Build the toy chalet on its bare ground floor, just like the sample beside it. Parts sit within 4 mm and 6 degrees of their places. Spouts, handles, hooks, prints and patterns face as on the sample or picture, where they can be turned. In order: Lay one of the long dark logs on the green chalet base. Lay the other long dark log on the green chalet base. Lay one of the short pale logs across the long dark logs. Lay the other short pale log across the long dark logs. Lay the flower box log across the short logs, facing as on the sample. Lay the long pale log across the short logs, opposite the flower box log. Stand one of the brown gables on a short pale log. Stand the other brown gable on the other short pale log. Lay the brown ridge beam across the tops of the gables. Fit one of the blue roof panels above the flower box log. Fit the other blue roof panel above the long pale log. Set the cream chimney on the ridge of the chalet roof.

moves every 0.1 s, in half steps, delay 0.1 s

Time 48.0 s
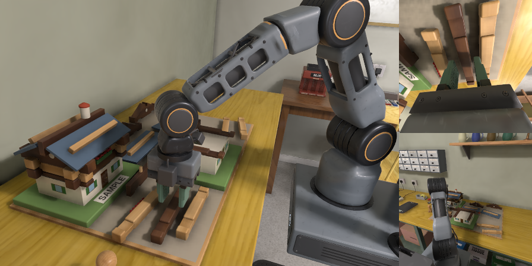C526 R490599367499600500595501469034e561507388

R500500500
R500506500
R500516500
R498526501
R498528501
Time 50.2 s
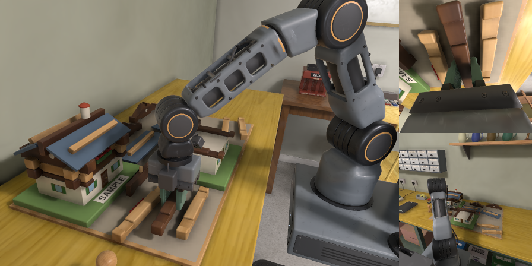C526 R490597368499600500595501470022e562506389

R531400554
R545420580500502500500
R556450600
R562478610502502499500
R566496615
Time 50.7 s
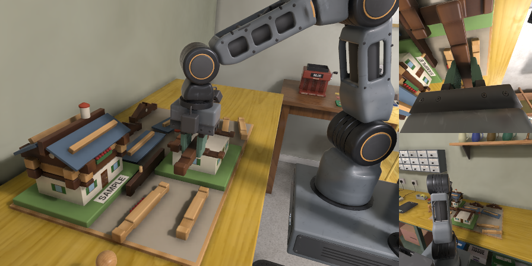C526 R503579390499600499595501468022e582497398

R564506613502502499500
R558514603
R548520588502502499500
R533526562
R519530533
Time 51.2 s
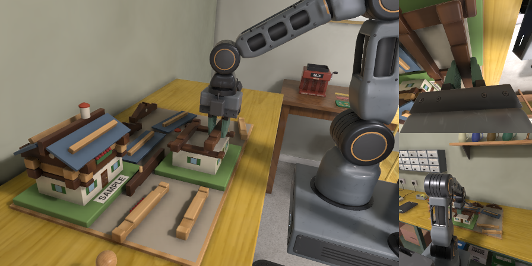C526 R517583416499600500594501467022e592494402

R509522513
hold
hold
R498500501
hold
R498504501
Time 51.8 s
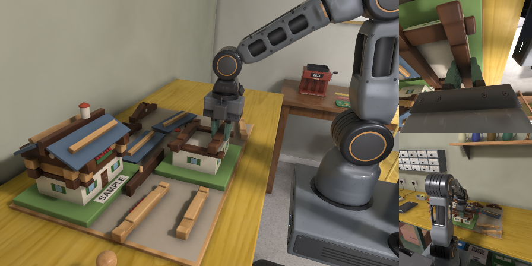C526 R518585417499600500594501467022e591495402

R499506498
R499510498
R500512500
R500514500
R500514500
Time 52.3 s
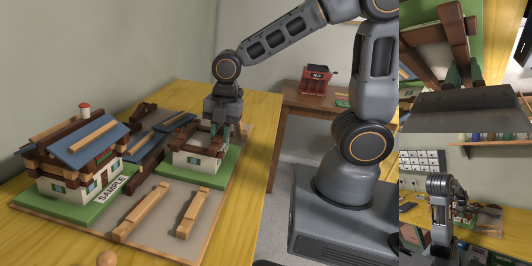C526 R518588417499600500594501467022e590495402

R500512500
hold
R500502500
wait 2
R500502500500500500515
hold
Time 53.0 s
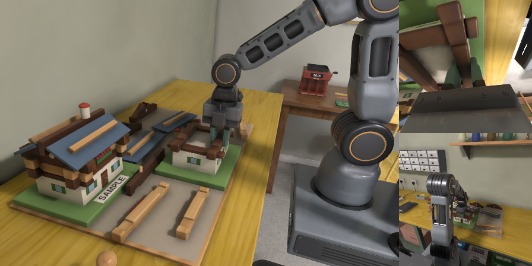C526 R518590417499600500594501467022e589495403

hold
hold
hold
hold
R501488502
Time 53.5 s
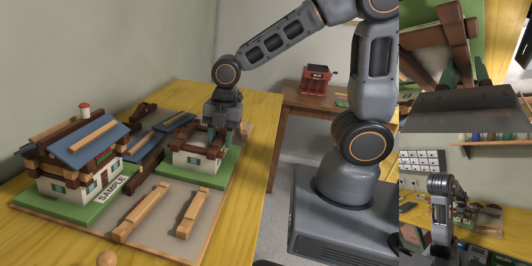C526 R518590417499600500594501467037e589495403

R501470502
R508456516500498500504
R520448545500494500500
R531460573500492500500
R541486592500490500500
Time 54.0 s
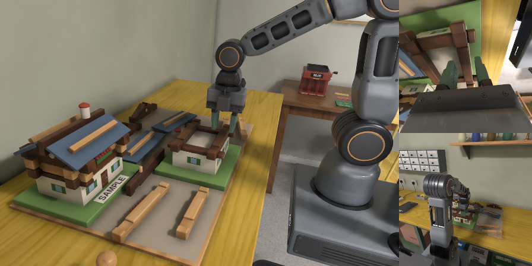C526 R522579426499600500595501470039e596494402

R546506604500488500500
R550514609502488499500
R548516610502486499500
R547518608502486499500
R547524605502488499500
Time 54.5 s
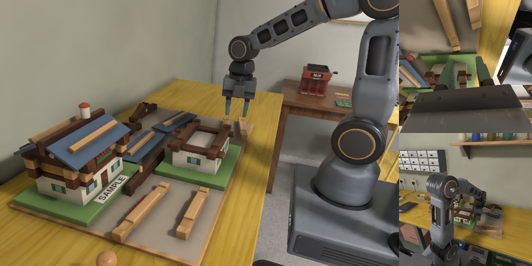C526 R535582456499600500598501482041e594495407

R546532604502488499500
R539546589502488499500
R528560565502490499500
R518560538502494499500
R508550519
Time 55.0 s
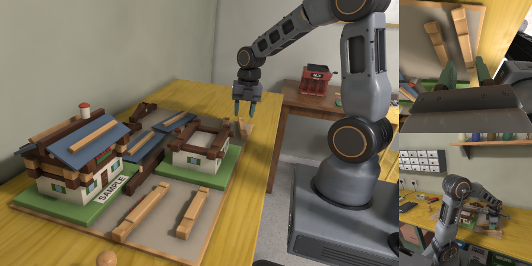C526 R545595476499600501600501491041e587498420

R502532506500498500500
R501514502
hold
hold
hold
R499512498
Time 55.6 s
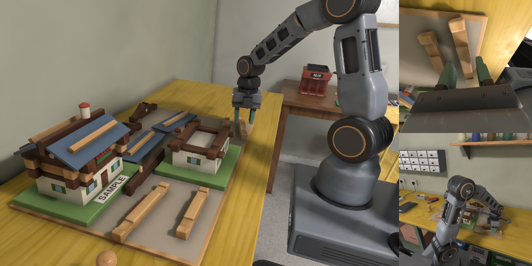C526 R545599477499600500600501492041e586499422

R499522498
R500528500
R500528500
R500522500
R500514500
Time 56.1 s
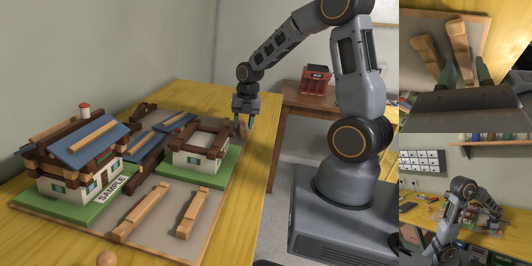C526 R545606477499600500600501492041e583500425

R500508500
hold
hold
R500498500500500500460
hold
R500500500
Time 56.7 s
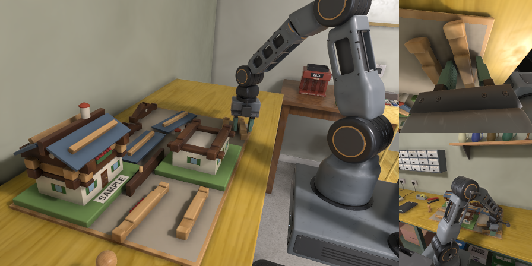C526 R545607477499600500600501492041e583501426

hold
hold
hold
hold
hold
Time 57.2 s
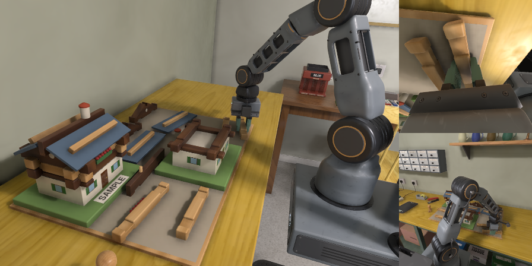C526 R545607477499600500600501492022e583501426

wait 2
R499480498500496500500
R497456495500488500500
R483434478500472500500
R465424458500454500500
R449432440500440500500
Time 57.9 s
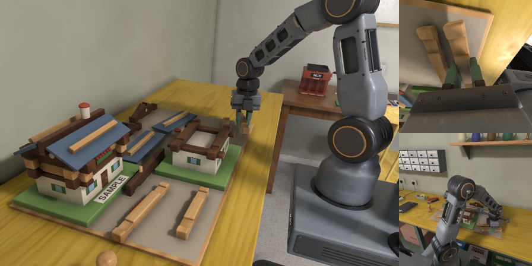C526 R542596474499600501600501508022e587497418

R440446427500432500500
R437456422499428498500
R436460420497426499500
R434462421498428501500
R434464421498430501500
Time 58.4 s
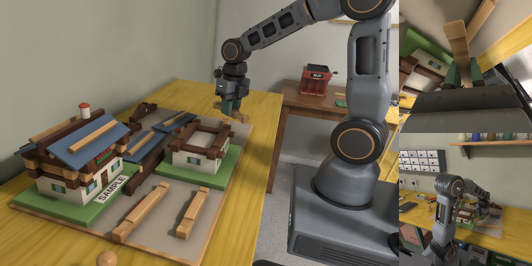C526 R525582453500600501574500567022e588495409

R436476425500438500500
R446496435500452500500
R464518456498466501500
R482530480498480501500
R494522494
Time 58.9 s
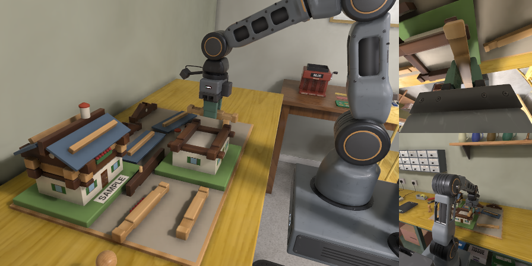C526 R512580437499600500536500593022e584496407

R499508498500498500500
hold
hold
R500504500
R502506499
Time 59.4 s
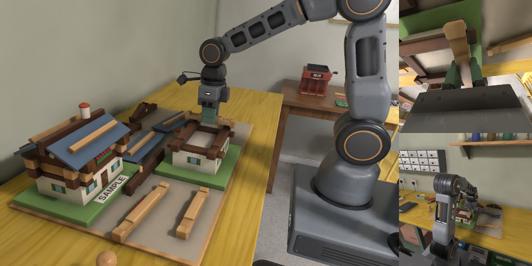C526 R511583436499600500534500594022e583496407

R502510499
R502512499
R500514500
R500514500
R500510500
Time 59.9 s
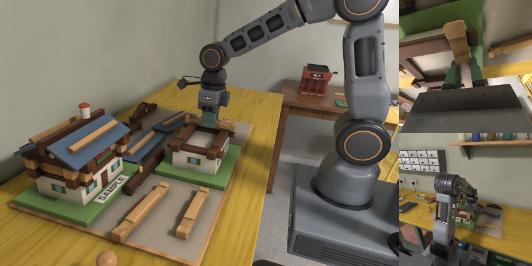C526 R512586436499600500534500594022e582497408

R500506500
hold
hold
R500502500500500500515
hold
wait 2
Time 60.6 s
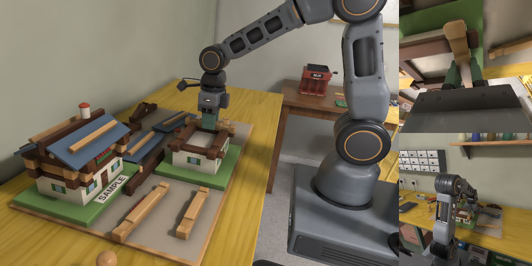C526 R512587436499600500534500594024e581497408

hold
hold
R500488500500502500500
R499464498500506500500
R496450476500518500504
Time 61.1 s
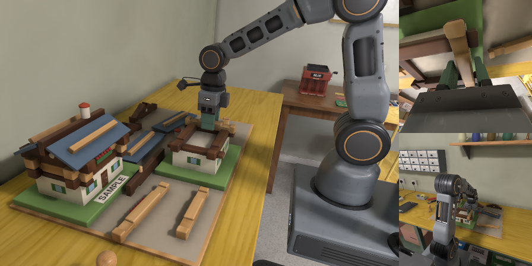C526 R512584436499600500536500593037e583497408

R492452436500536500500
R485470404500552500500
R483496389500562500500
R482512385500568500500
R482518385498572501500
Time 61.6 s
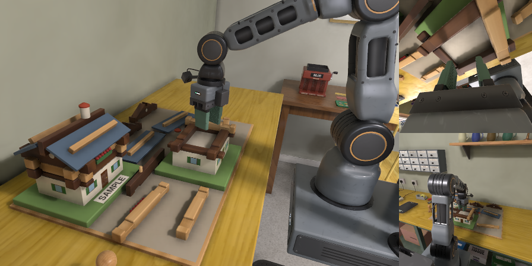C526 R508578411499600501576500565041e586495402

R482520385498574501500
R484522384498574501500
R482526385498574501500
R483530387497572499500
R485544397499566498500
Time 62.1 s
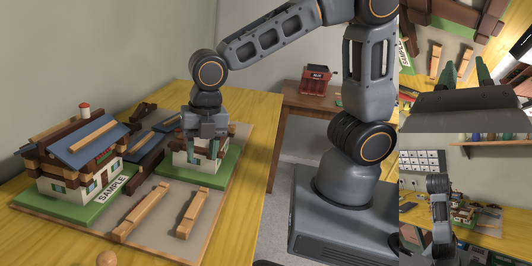C526 R503584379500600500600500501041e578498395

R487562418500554500500
R491568446498540501500
R496558472498528501500
R499538491498516501500
R499516498
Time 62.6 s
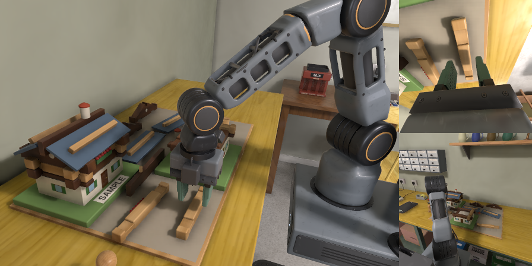C526 R501599366500600500594500467041e568502389

R500504500
R501500502500500500500
hold
R500506500
R500518500
R502526499
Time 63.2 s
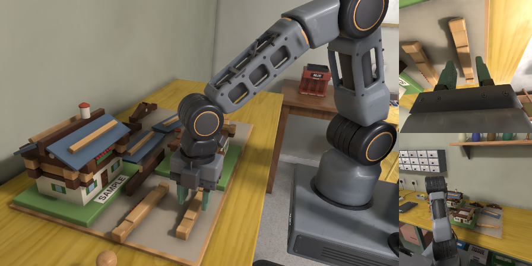C526 R501601366499600500594500466041e567503388

R500530500
R500526500
R500518500
R500510500
R500504500
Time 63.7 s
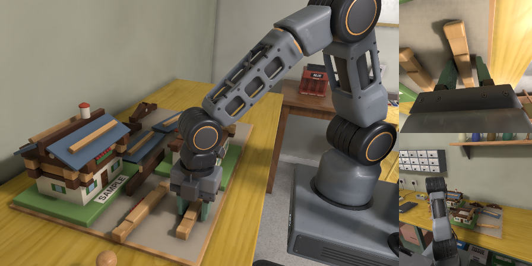C526 R501607366500600500594500466041e564504387

hold
hold
R500500500500500500460
hold
hold
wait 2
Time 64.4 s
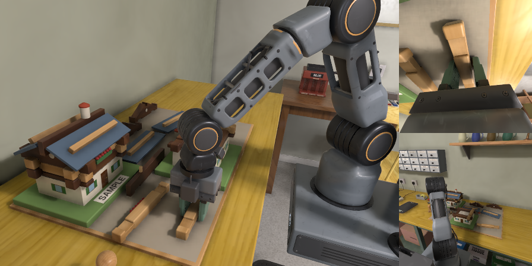C526 R501607366499600500594500466023e564504387

hold
hold
hold
R500478500500494500500
R499456503500486500500
R500432512500464500500
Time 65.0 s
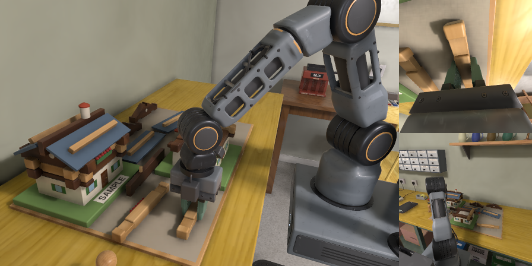C526 R501604366499600500595501469022e567503388

R498416523500442500500
R499418539500428500500
R500430555500420500500
R500448569502418499500
R499464579502416499500
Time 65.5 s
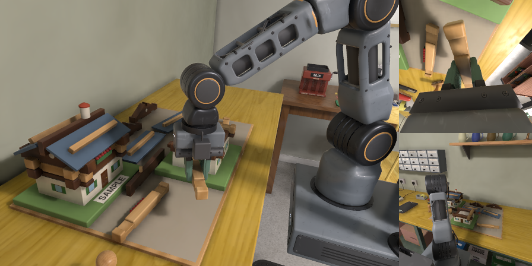C526 R501584376499600499595501530022e577498395

R498478585502416499500
R500484588500418500500
R501492585500428500500
R500502577502440499500
R499514553502456499500
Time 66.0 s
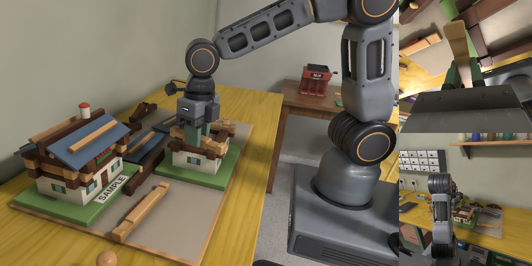C526 R501579400499600499550501586022e580497400

R499522532500472500500
R500516514501486502500
R499506503
hold
hold
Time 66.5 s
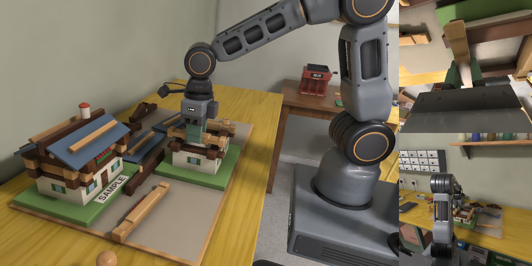C526 R501582406499600500533500594022e579497401

R500504500
R501508497
R501512497
R500512500
R500514500
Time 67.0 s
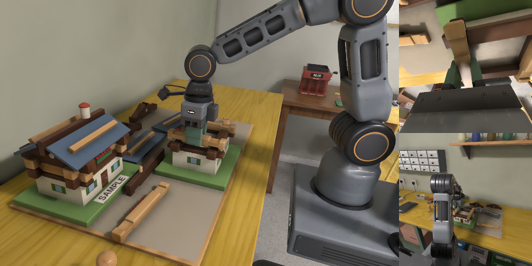C526 R501584406499600500534500594022e578498401

R500514500
R500510500
R500506500
hold
hold
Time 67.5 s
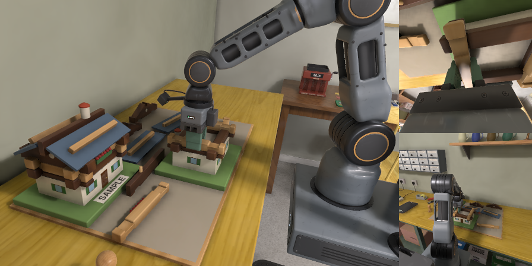C526 R501587406499600500534500594022e577498401

R500502500500500500515
hold
hold
hold
hold
hold
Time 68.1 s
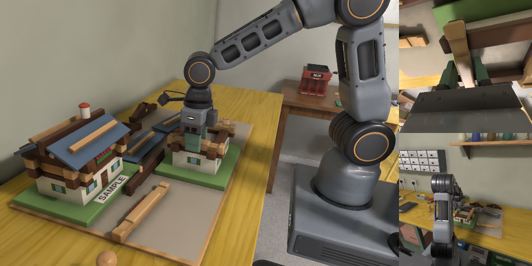C526 R501587406499600500534500594037e577498401

R500488500500502500500
R500472500500506500500
R490458488500520500511
R475452466500540500500
R461466447500556500500
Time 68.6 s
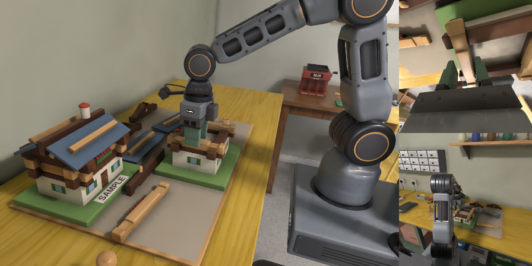C526 R499580403499600500544500590037e578498400

R453492435500566500500
R450510430500572500500
R451516432500576500500
R452520434498578501500
R453524435498578501500
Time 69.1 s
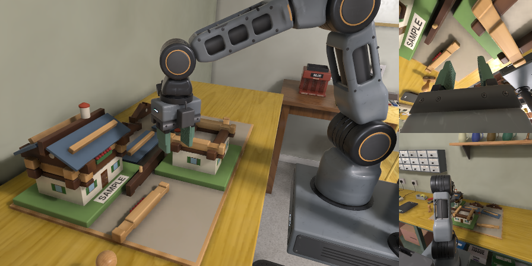C526 R487580385500600500590500543048e565503395

R453530435500576500500
R454540437500576500500
R462552446498570501500
R472560461499558503500
R482556476501544502500
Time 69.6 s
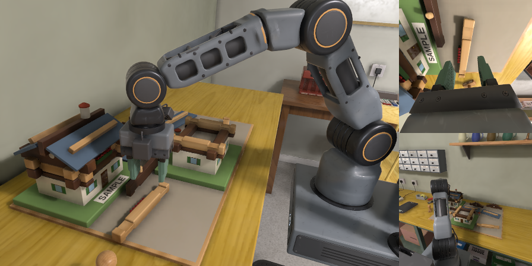C526 R475591369500600500597500476048e552513388

R491546489500530500500
R498528497498516501500
R500512500
hold
R501500502500500500500
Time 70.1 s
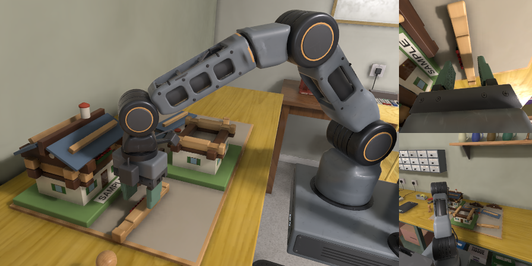C526 R473600367500600500590500457048e549516386

hold
R500506500
R500516500
R502524499
R500528500
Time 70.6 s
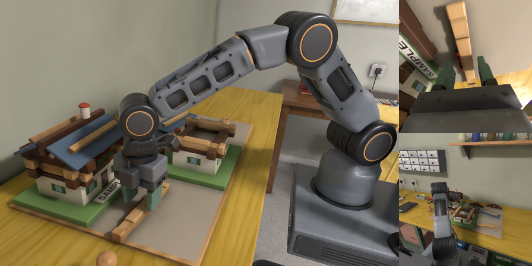C526 R473603367499600500590500457048e548517386

R500526500
R501520502
R503510501
R500504500
hold
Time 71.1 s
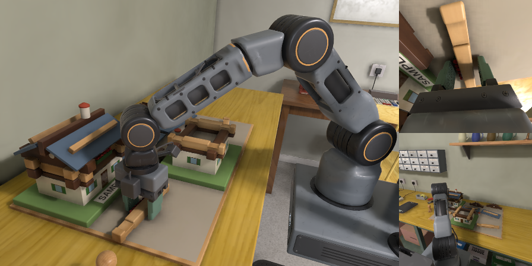C526 R473607367500600500590500457048e547518386

hold
R500500500500500500460
R500500500500500500460
R500500500500500500460
R500498500500500500460
R500498500500500500466
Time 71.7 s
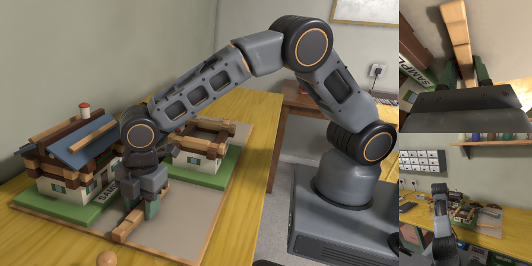C526 R473607367500600500590500457031e547518386

hold
hold
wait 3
R501480502500494500500
R502458503500484500500
R507438507500462500500
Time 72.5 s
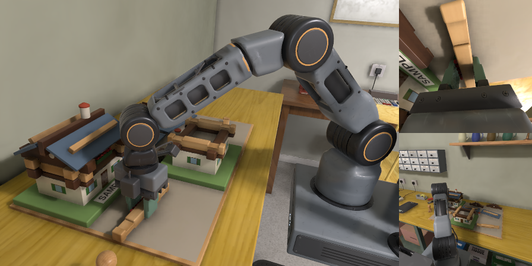C526 R473604367500600500592500461030e548517386

R512428514500440500500
R521428525500426500500
R529436534500420500500
R535448539500418500500
R539458541502416499500
